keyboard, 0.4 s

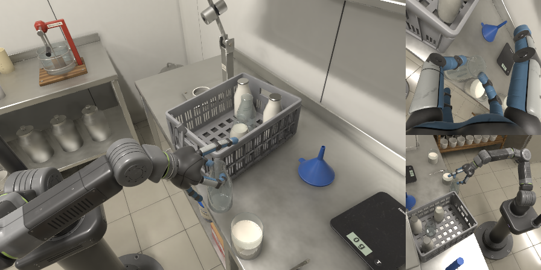R -17 522 445, 65 64 40, 53 0 -85, 36, tips 0 -28 145, 93 0 144, 0 24 145, -95 0 143. Camera 716, -7 66 75, 100 10 0

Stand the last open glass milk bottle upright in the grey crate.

> r9 s1 x15 index -2 0 1 ring 3 0 1
